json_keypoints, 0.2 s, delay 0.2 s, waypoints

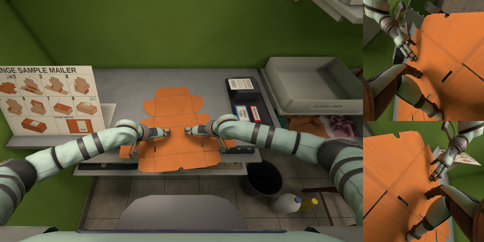R 437 -73 891, 37 -5 -93, 16 99 2, 81, tips 9 -10 103, 16 92 103, 3 90 105. L 424 107 891, 36 9 -93, -28 96 -2, 81, tips 13 13 102, 15 -89 104, 3 -90 105. Base. Head 0 54. Camera 64 1 1526, 58 0 -82, 0 -100 0
{"right": {"points": [392.2, -67.1, 1001.8, 428.9, -122.2, 889.8, 445.0, -22.9, 891.4], "thumb": [9.1, -10.5, 102.6], "index": [15.7, 91.9, 102.7], "middle": [3.3, 90.5, 105.0]}, "left": {"points": [380.7, 96.0, 1002.7, 410.3, 155.0, 890.6, 438.1, 58.3, 892.2], "thumb": [13.2, 12.9, 102.4], "index": [15.4, -89.1, 104.0], "middle": [3.4, -89.5, 105.3]}, "base": [0.0, 0.0, 0.000], "head": [0.000, 0.951]}

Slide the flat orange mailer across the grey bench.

{"right": {"points": [392.2, -68.9, 996.7, 425.2, -124.6, 885.3, 447.1, -33.3, 885.7], "thumb": [16.3, -10.1, 102.5], "index": [19.8, 86.8, 104.8], "middle": [3.4, 89.6, 105.3]}, "left": {"points": [394.5, 93.4, 997.4, 428.2, 149.6, 886.1, 448.1, 56.3, 885.9], "thumb": [13.2, 9.3, 104.2], "index": [19.6, -89.4, 103.9]}, "base": [0.3, 0.4, 0.000], "head": [0.003, 0.950]}
